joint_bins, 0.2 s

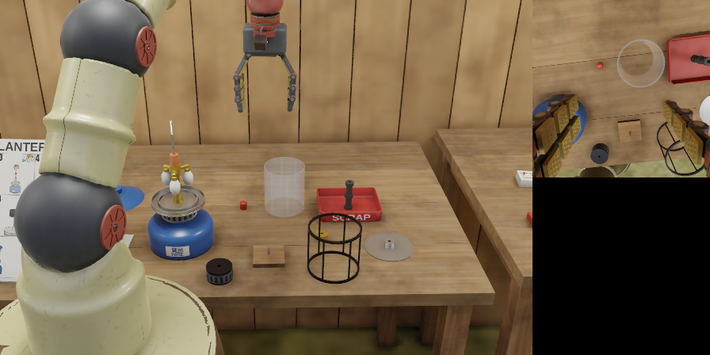R joints 17 35 15 64 0 65 -15, 726 -209 290, -1 1 -100, -4 -100 -1, 96. Torso joints 247. Base. Camera -600 -268 825, 88 4 -48, 4 -100 -1

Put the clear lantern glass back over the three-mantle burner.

133 146 128 115 128 123 123 229 128 128 128 128
